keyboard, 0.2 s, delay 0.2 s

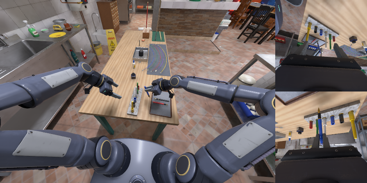R 67 490 421, -64 68 36, -46 4 -89, 11. L -124 440 363, 55 82 19, -33 0 94, 90. Camera 638, 0 77 63, 100 0 0

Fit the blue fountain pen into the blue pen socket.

R> a14 r11 s11 i3 e1 j7 x11
